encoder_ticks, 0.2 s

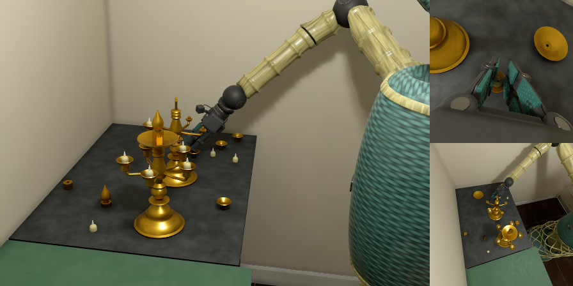R joints 128 49 22 107 75 12 41, 817 -346 60, 57 29 -77, 44 -90 -1, 19. Torso joints 583. Camera 98 1031 772, 38 -83 -42, -90 -43 3
3510,2605,2293,3267,2898,2185,2512,19,583

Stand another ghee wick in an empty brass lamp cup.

3507,2608,2297,3268,2889,2187,2517,16,583
